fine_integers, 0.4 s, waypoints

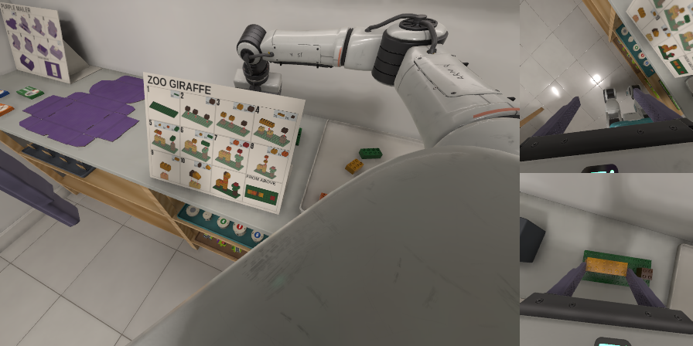R 601 -411 87, 22 -28 -93, -79 -62 0, 94. L 346 139 294, 0 0 -100, 0 -100 0, 128. Base. Head -37 52. Camera 131 -45 499, 49 -37 -78, -60 -80 0
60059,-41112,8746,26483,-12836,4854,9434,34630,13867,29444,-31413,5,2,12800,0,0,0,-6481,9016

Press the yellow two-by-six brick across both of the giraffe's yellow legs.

60923,-40299,7621,26427,-12955,4908,8351,34600,13846,29456,-31421,5,14,12800,-2,-1,0,-6468,9014
